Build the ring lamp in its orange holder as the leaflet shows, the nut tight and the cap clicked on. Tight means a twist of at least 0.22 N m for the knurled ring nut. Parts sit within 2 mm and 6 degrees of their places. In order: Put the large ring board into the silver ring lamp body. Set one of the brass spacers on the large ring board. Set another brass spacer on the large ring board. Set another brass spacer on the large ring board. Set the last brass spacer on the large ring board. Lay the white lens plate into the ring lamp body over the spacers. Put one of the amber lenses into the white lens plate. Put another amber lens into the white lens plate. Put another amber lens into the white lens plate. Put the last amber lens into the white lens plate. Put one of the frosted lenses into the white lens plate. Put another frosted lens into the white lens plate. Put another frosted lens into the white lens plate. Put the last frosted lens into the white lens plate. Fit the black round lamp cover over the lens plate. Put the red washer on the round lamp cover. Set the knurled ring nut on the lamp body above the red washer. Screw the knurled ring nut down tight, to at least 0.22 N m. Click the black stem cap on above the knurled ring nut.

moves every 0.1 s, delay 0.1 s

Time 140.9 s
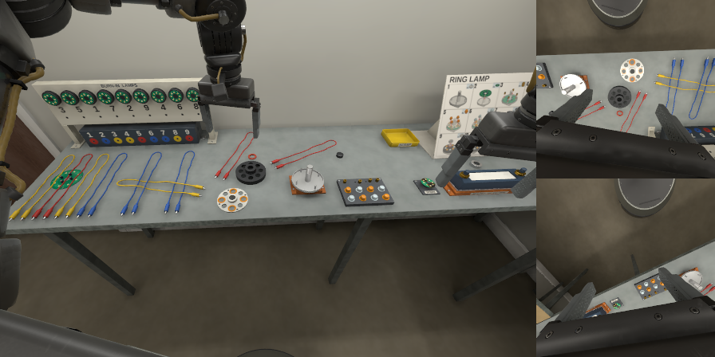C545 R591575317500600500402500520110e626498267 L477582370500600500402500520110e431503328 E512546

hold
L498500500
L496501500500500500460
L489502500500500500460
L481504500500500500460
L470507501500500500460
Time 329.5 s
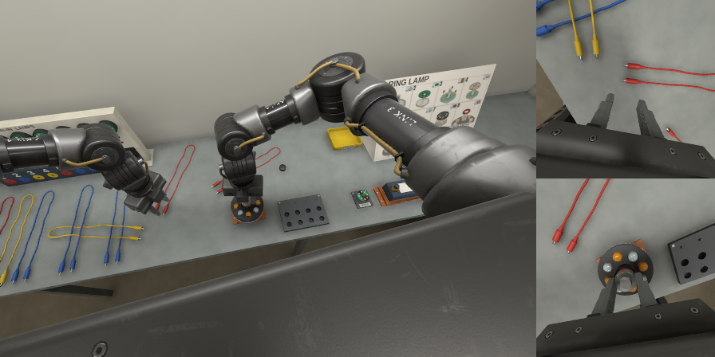C560 R482668326500600500598500480033e534574343 L413669321500600500532500595040e374564292 E485560

R500500501500558500500
R500500500500558500500e498494501
R500500500500559500500
R500500500500558500500e498497500
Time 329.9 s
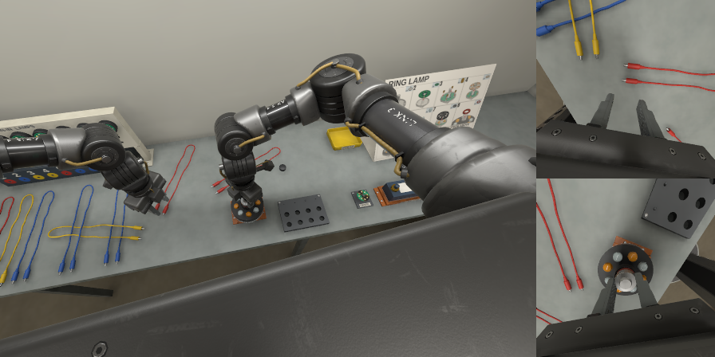C560 R482668326500600500556500417033e533573343 L413669321500600500532500595040e374564292 E485560

R500500500500559500500e500499500
R500500500500558500500e499499500
R500500500500559500500e500500500
R500500500500559500500
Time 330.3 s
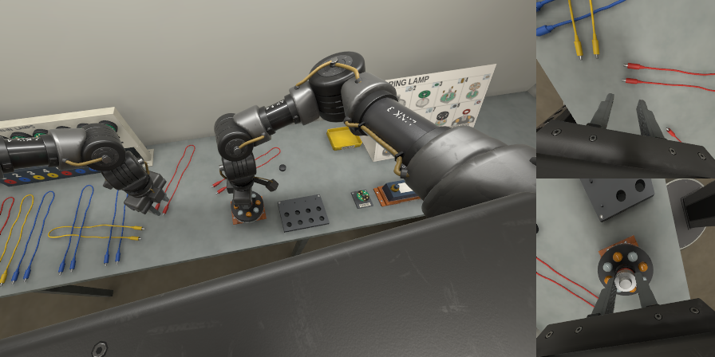C560 R482668326500600500482500402033e533574343 L413670321500600500532500595040e374564292 E485560

R500500500500557500500e503507499
R500500500500546500500
R500500500500532500500
R500500500500517500500
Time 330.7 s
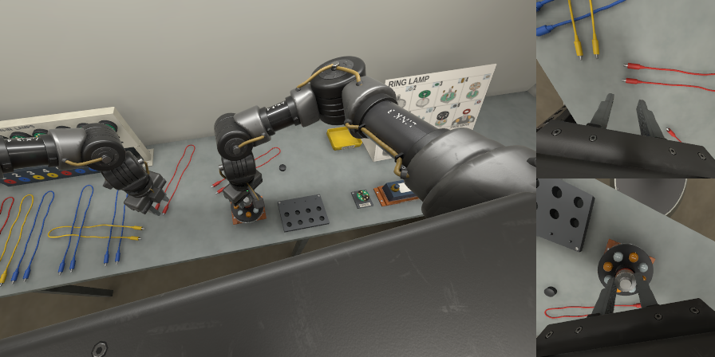C560 R482668326500600500424500435033e534576343 L413669321500600500532500595040e374564292 E485560

hold
hold
hold
R500500500500497500511
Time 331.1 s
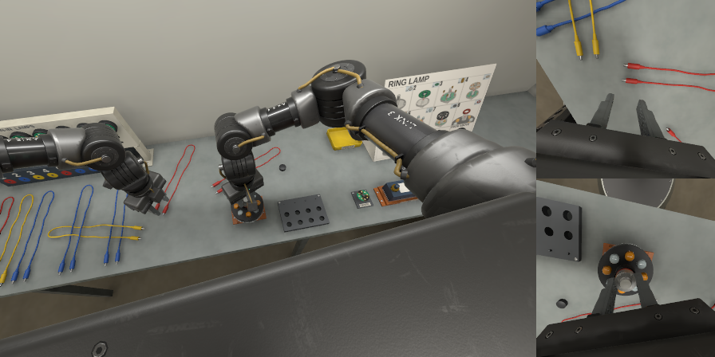C560 R482668326500600500418500442033e535577343 L413669321500600500532500595040e374564292 E485560

R500500500500492500500
R500500500500481500500
R500499500500469500500
R501499500500456500500e496488502
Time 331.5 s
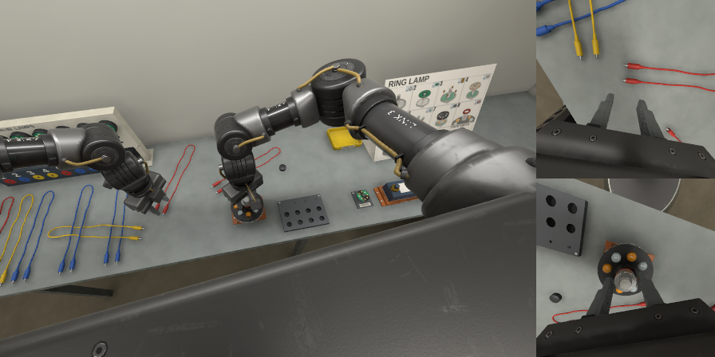C560 R482668326500600500433500426044e534576343 L413669321500600500532500595040e374564292 E485560

R500499500500446500500
R500500500500441500500
R500500499500438500500e493483502
R500500499500439500500
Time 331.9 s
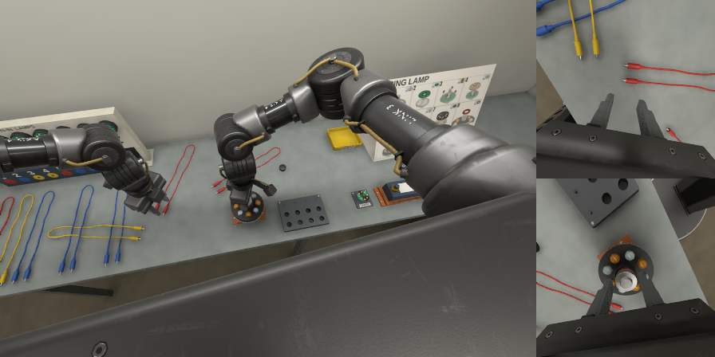C560 R482669326500600500502500400044e532570344 L413670321500600500532500595040e374564292 E485560

R500500500500439500500
R500500500500439500500
R501500500500439500500e491482500
R500499500500439500500
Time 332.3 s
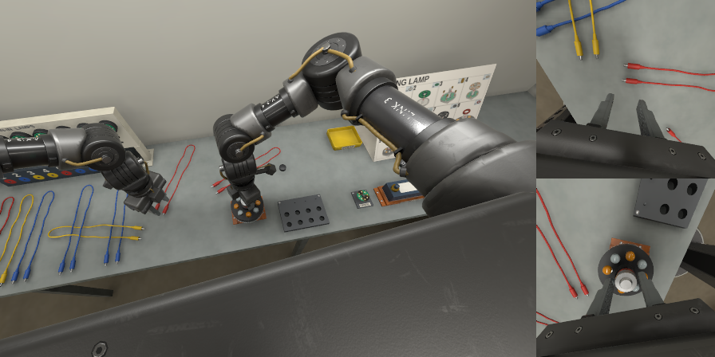C560 R482669326500600500574500433044e529564344 L413669321500600500532500595040e374564292 E485560

R500499500500439500500
R500500500500439500500e495493499
R501500500500439500500
R501500500500439500500e500500500
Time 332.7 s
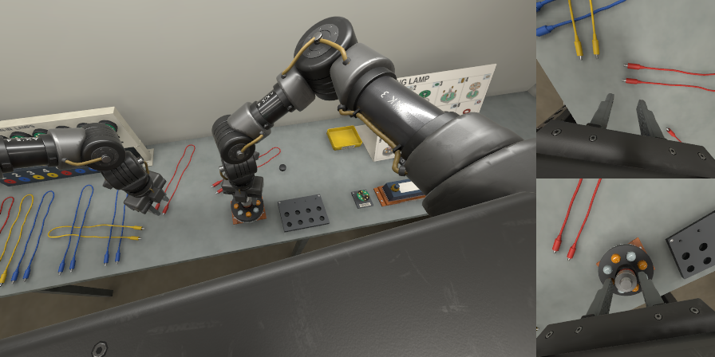C560 R482669326500600500600500507044e526560343 L413669321500600500532500595040e374564292 E485560

R500499500500438500500
R500500499500439500500e501504500
R500500500500439500500e500500500
R500501500500439500500e504504501
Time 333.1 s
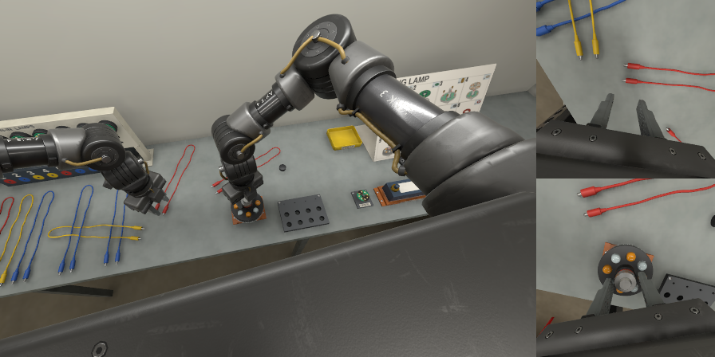C560 R482668326500600500563500578044e526560343 L413669321500600500532500595040e374564292 E485560

R500500501500439500500
R500500500500439500500e500499500
R500499500500439500500e503501501
R500500499500438500500e503502501
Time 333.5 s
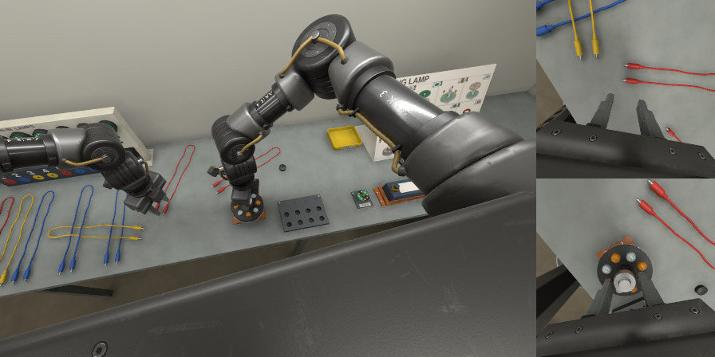C560 R482668326500600500486500599044e525560343 L413669321500600500532500595040e374564292 E485560

R501500500500439500500e501501500 Le501497502
R500500500500440500500e500499500
R500500500500439500500e500499500
R500500500500439500500e500499500
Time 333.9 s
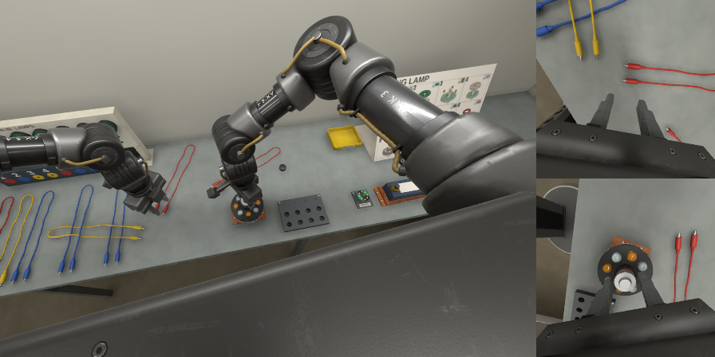C560 R482669326500600500419500558044e525560343 L413669321500600500532500595040e374563292 E485560

R500500500500441500484
R500499500500452500500
R500500499500469500500
R500499500500491500500
